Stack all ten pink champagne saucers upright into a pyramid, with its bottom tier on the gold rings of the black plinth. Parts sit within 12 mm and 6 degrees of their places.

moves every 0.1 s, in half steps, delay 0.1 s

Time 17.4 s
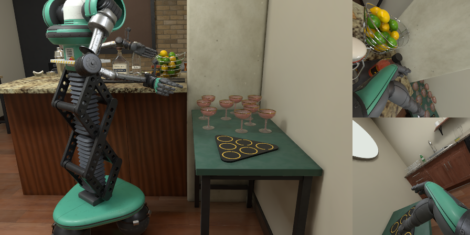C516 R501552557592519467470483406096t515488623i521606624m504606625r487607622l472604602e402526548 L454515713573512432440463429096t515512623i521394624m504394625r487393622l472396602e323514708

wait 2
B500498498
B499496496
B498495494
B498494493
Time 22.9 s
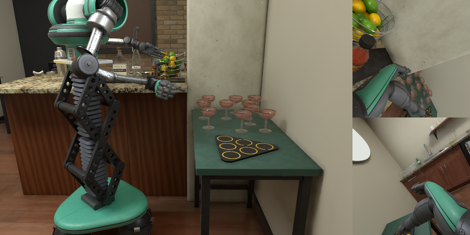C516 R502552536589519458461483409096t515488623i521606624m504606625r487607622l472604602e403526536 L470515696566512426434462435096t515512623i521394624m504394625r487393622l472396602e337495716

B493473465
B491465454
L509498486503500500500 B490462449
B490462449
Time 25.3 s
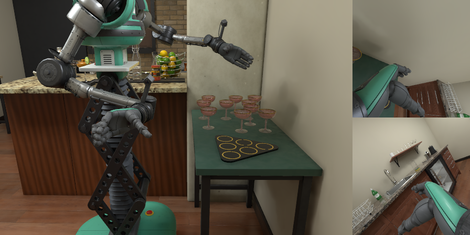C516 R468552398530520407407483467096t515488623i521606624m504606625r487607622l472604602e400526473 L563516530490513401407463505096t515512623i521394624m504394625r487393622l472396602e486495643

hold
hold
hold
hold
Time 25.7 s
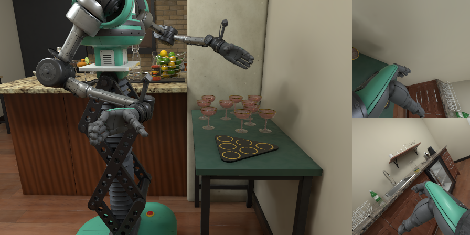C516 R466551399529519406407483468096t515488623i521606624m504606625r487607622l472604602e400526472 L563515530490512401407463505096t515512623i521394624m504394625r487393622l472396602e489495641

hold
R501504498 L501504498
R499510502e500510500 L499512502e497520497
R497522503e500524500 L499522504e497538497
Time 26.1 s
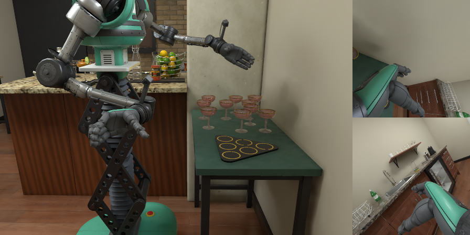C516 R467552398529519406407483468096t515488623i521606624m504606625r487607622l472604602e400526472 L563516529490512401407463505096t515512623i521394624m504394625r487393622l472396602e489495641

R499534502e500538500 L499536502e498552499
R501542498e500544500 L501544498e498558499
R501552498e502544501 L501552498e497562497
R500550500e503542503 L501550498e497556497
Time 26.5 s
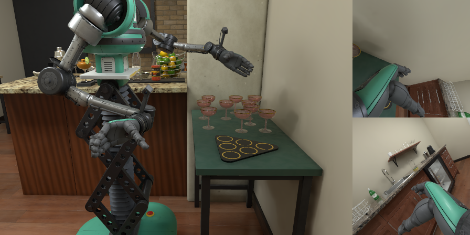C516 R467561398529519406407483468096t515488623i521606624m504606625r487607622l472604602e400533472 L563525530490512401407463505096t515512623i521394624m504394625r487393622l472396602e488505640

R500542500e502538501 L500542500e500550500
R500538500e500538500 L499540502e502548501
R500540500e500538500 L502540501499500502500e502548501
R500540500e502538501 L502542501e502548501
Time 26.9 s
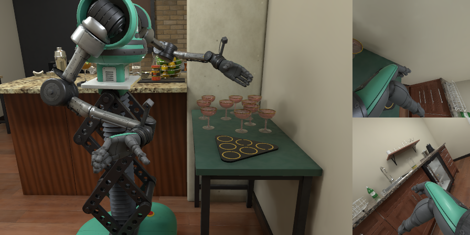C516 R467571398529519406407483468096t515488623i521606624m504606625r487607622l472604602e401542472 L563535530490512401407463505096t515512623i521394624m504394625r487393622l472396602e488517640

R500540500e502536501 L500542500e502548501
R500538500e500536500 L500538500e502548501
R499536502e500536500 L498536499e503548503
R498540499e502536501 L500540500e503550503
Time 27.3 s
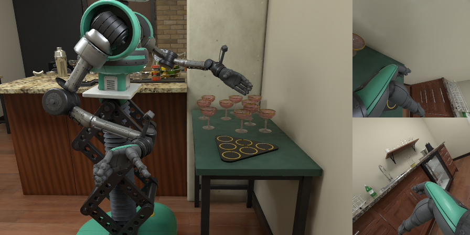C516 R467580398529519406407483468096t515488623i521606624m504606625r487607622l472604602e401550472 L563544530489512401407462506096t515512623i521394624m504394625r487393622l472396602e488528640

R498542499e502536501 L502542501e502550501
R500540500e502536501 L500538500e502548501
R500540500e502536501 L498538499e502550501
R500538500e501534493 L500536500e502550501
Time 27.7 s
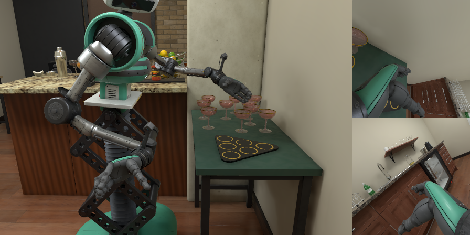C516 R467589398529519406407483468096t515488623i521606624m504606625r487607622l472604602e401558473 L563553530489512401407463505096t515512623i521394624m504394625r487393622l472396602e488538641

R500530500e497526475 L500530500e503548503
R500520500e494518472 L500518500e503540503
L498506499501500498500e500524500
hold
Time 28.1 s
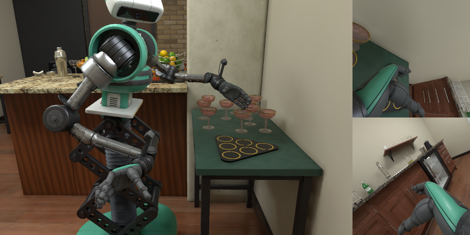C516 R467595398529519406407483468096t515488623i521606624m504606625r487607622l472604602e401564469 L563559530490512401407463505096t515512623i521394624m504394625r487393622l472396602e489549641

hold
hold
hold
hold
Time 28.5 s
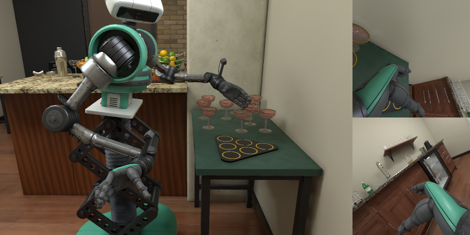C516 R467595398529519406407484468096t515488623i521606624m504606625r487607622l472604602e401564469 L563558530490512401407463505096t515512623i521394624m504394625r487393622l472396602e489550641

Lr500501500
Li501500500m501500500r500518501l500505503
Li502500500r501547490l503533506
Li502500500m502500500r502562461l507560489
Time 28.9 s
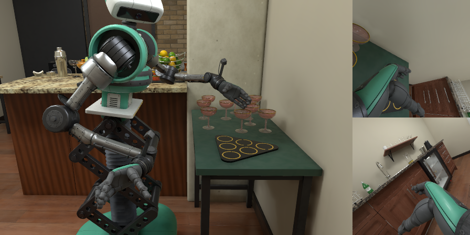C516 R467595398529519406407484468096t515488623i521606624m504606625r487607622l472604602e401564469 L563558530490512401407463505096t515512623i522395624m504394625r488406623l472400605e489550641

Lr502542450l507556460
Lr501516459l502527455
Ll501505473
hold
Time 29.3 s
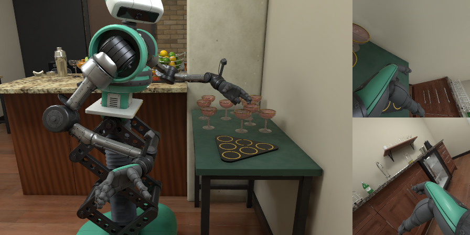C516 R467595398529519406407483468096t515488623i521606624m504606625r487607622l472604602e401564469 L563558530490512401407463505096t515512623i523394624m506394625r490459570l478462566e489550641

Lr501500498l501500498
L500498500499500502500l501500498
L501494498492498506500r500500499
L503486497483494512500l500500498
L507478495476492517500e500502497
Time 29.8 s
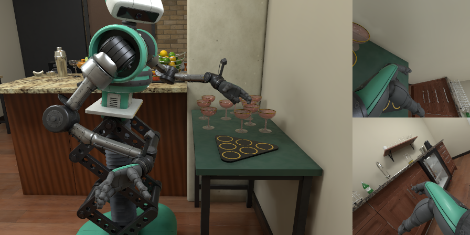C516 R467595398529519406407483468096t515488623i521606624m504606625r487607622l472604602e401564469 L563558529490510401408461506096t515512623i523394624m506394625r490460566l479462562e489550641

L509472495468490523500e504500498
L514466496459488531500l500499499e503502497
L518462500448486538500e502506494
L525456505441484544500e501506493
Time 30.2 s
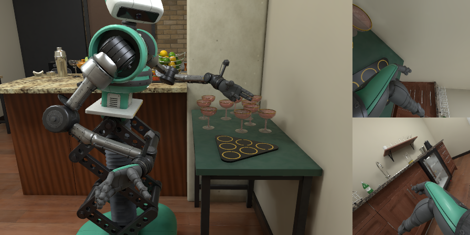C516 R467595398529519406407483468096t515488623i521606624m504606625r487607622l472604602e401564469 L566551528498485401416447510096t515512623i523394624m506394625r490460566l479461560e489551641

L530456514434484549500e501508493
L536456522427484554500e501508493
L542464531421484559500e500508490
L545472539414482564500e500510490
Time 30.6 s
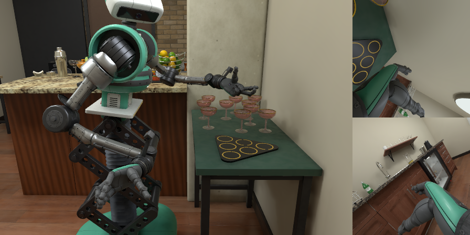C516 R467595398529519406407483468096t515488623i521606624m504606625r487607622l472604602e401564469 L573539532523444420438429532096t515512623i523394624m506394625r490460566l478461560e489552639

L548484549407484566500e502512488
L553500559403484568500e502512488
L551514564396484568500e502512488
L548528568392482567500e502510488
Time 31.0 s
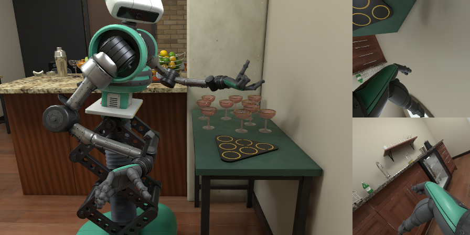C516 R467595398529519406407483468096t515488623i521606624m504606625r487607622l472604602e401564469 L586535544565429472466440573096t515512623i523394624m506394625r490460566l478461560e490554637

L541542570389480567500e502510488
L536552570384478563500e500508490
L527558568382474559500e502506491
L517562565381472555500e502504494
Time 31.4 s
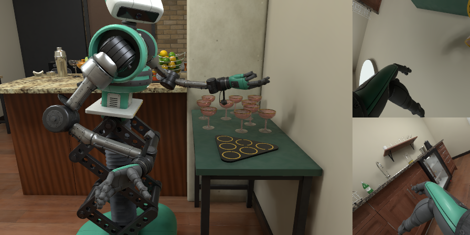C516 R467595398529519406407483468096t515488623i521606624m504606625r487607622l472604602e401564469 L597545562592473529470500595096t515512623i523394624m506394625r490460566l478461560e490556635

L507562558380468552500e501502498
L499560548383466549500e503500500
L490556538387462544500e503498500
L482550529392458541500e503496500
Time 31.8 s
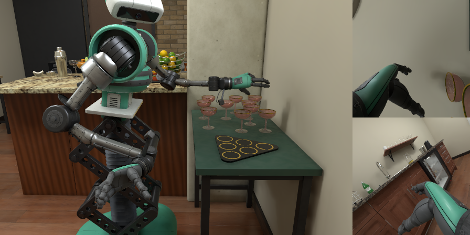C516 R467595398529519406407483468096t515488623i521606624m504606625r487607622l472604602e401564469 L599562575579545541439554558096t515512623i523394624m506394625r490460566l478461560e490556634

L478538518400458537500e503494503
L474524510411462533500e503492505
L475508503422466532500e504490508
L476496498433470528500e504490508
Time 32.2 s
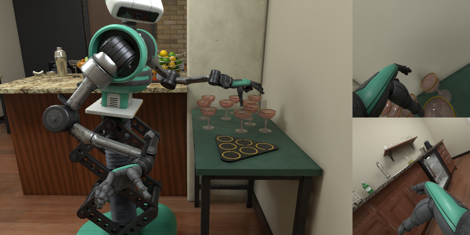C516 R467595398529519406407483468096t515488623i521606624m504606625r487607622l472604602e401564469 L593572578551586509415551492096t515512623i523394624m506394625r490460566l478461560e490555635

L477490494443474523500e502490507
L478486492450478521500e501490508
L481484492456482519500e502490507
L482486493466486516500e502492507
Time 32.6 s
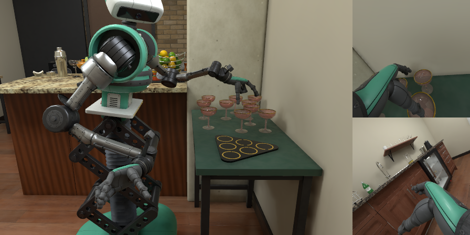C516 R467595398529519406407483468096t515488623i521606624m504606625r487607622l472604602e401564469 L587571576535591476413522456096t515512623i523394624m506394625r490460566l478461560e491553637

L487486494474488513500e501492506
L488488496481492510500e500494503
L493494497487494507500e500496503
L497498497e502500501
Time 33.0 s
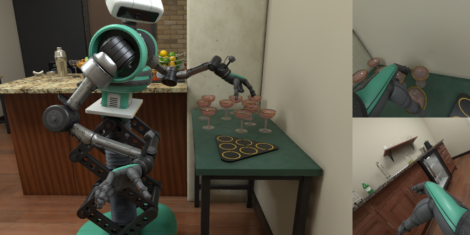C516 R467595398529519406407483468096t515488623i521606624m504606625r487607622l472604602e401564469 L584568574528587460416503446096t515512623i523394624m506394625r490460566l478461560e491552638

hold
L500498500
hold
hold
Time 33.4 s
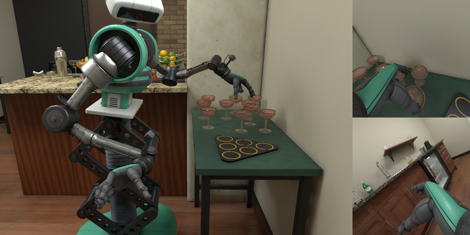C516 R467595398529519406407483468096t515488623i521606624m504606625r487607622l472604602e401564469 L583568574528587458417500444096t515512623i523394624m506394625r490460566l478461560e491552638

hold
L499510502
L496522502
L495532503
L495536503
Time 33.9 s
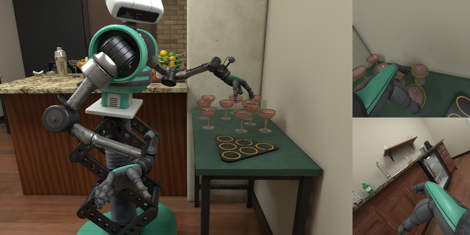C516 R467595398529519406407483468096t515488623i521606624m504606625r487607622l472604602e401564469 L583571574528587458417500445096t515512623i523394624m506394625r490460566l478461560e490552638

L495544503
L496548502
L497548500
L497542500498500499500
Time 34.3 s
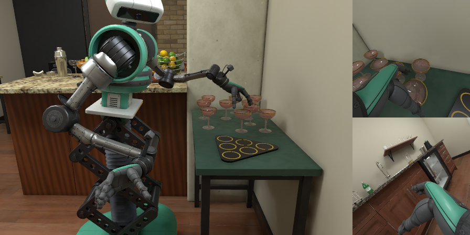C516 R467595398529519406407483468096t515488623i521606624m504606625r487607622l472604602e401564469 L582581575528587458417500445096t515512623i523394624m506394625r490460566l478461560e487555639

L499534502
L500526500t500497501i500506501m500503500
L501518498t500492501i500511501m500508500
L500512500t500488501i500514501m500512500
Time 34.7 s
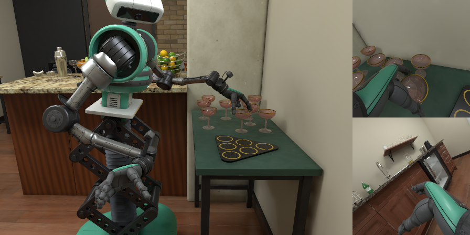C516 R467595398529519406407483468096t515488623i521606624m504606625r487607622l472604602e401564469 L582588575528586458417500445096t515511624i523399625m506396625r490460566l478461560e484557638

Lt500489500i501505500m500512500
Lt500498501i500500501m500499500
Lt500493502i499503501m500499500r500500498l501500498
L500500500t500486502i499508501m500503500r500500497
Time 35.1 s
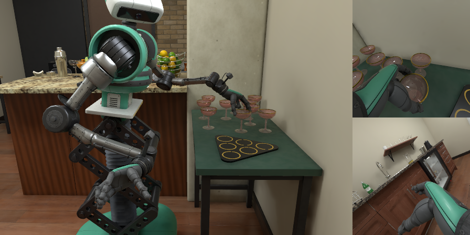C516 R467595398529519406407483468096t515488623i521606624m504606625r487607622l472604602e401564469 L582589575528586458417500445086t515504624i524404626m506403625r490460566l478461560e484557638

Lt500485502m500505500r500500497l501500497
Lt500485501i499511501m500507500r500500497
Lm500507500r500500497l501500498
Lr500500497l500500498
Lr500500497l500500498
L500494497
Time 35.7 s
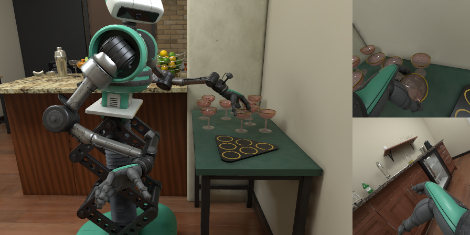C516 R467595398529519406407483468096t515488623i521606624m504606625r487607622l472604602e401564469 L582589575528586458417500444082t515502625i524404626m506404625r490460561l479461555e484557638

L498488493t500485501r500499497l500499498
L494480479e509496495
L486478463e514500489
R500500500 L480476442500502500500r500499499l500499498
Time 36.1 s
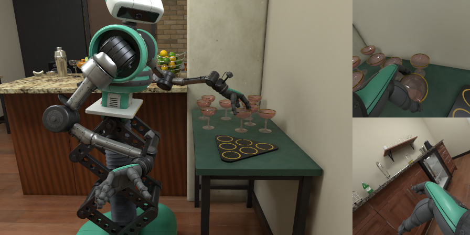C516 R467595398529519406407483468096t515488623i521606624m504606625r487607622l472604602e401564469 L581587573528586458417500444082t515502625i523405626m506404625r490459558l478460553e485557638

L474480427
L470480411500508500500
L466482403500512500500t501485501r500499499
L464486398500514500500e528516450
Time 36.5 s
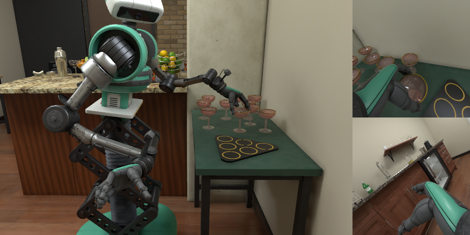C516 R467595398529519406407483468096t515488623i521606624m504606625r487607622l472604602e401564469 L576582558527586457415500447082t515502625i524405626m506404625r490459557l478459551e489561630

L465490397500516500500e529512449
L465490397500518500500e527512445
L464490398499518502500e525512441
L462492397499518502500e523510436
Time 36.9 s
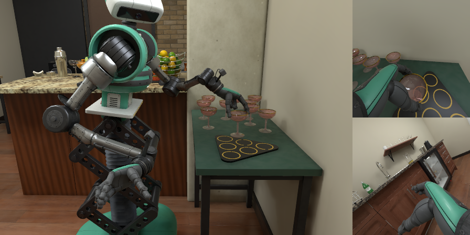C516 R467595398529519406407483468096t515488623i521606624m504606625r487607622l472604602e401564469 L567580535522586454410500457082t515502625i524405626m506404625r490458556l478459551e495564618

L464492398500516500500e520508434
L466492403500514500500e519504433
L468496409500512500500e516502436
L472496423500508500500e513502443
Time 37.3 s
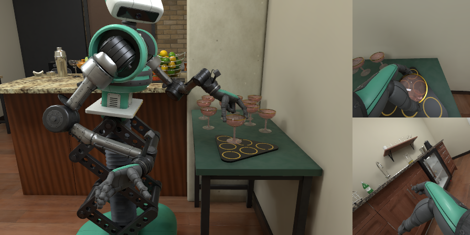C516 R467595398529519406407483468096t515488623i521606624m504606625r487607622l472604602e401564469 L559579513516586452405500468082t515502625i524405626m506404625r490458556l478459551e500566604

L476498437e508502452
L484500456498502499500
L489502473
L494500488
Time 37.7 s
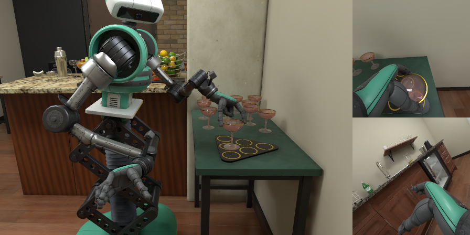C516 R467595398529519406407483468096t515488623i521606624m504606625r487607622l472604602e401564469 L554579499514586451404500472082t515502625i524405626m506404625r490458556l478459551e502566593

hold
hold
Lt502485501r499499500
hold
hold
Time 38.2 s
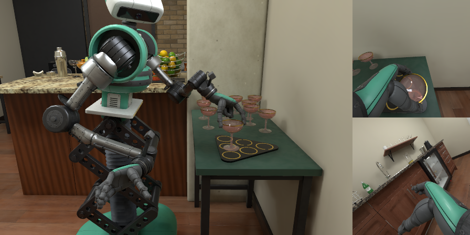C516 R467595398529519406407483468096t515488623i521606624m504606625r487607622l472604602e401564469 L553579497514586451404500472082t515502625i524405626m506404625r490458556l478459551e501566592

L499498502
hold
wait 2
L500506500500502500500
L503514500501506498500
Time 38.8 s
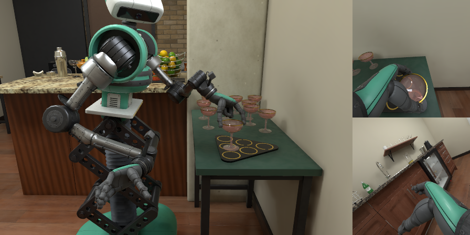C516 R467595398529519406407483468096t515488623i521606624m504606625r487607622l472604602e401564469 L553579498514586451404500472082t516502625i524405626m506404625r490457556l478459551e501566592

L503518500503508497500
L503518500501508496500
L503518500501508496500
L502518501501508496500
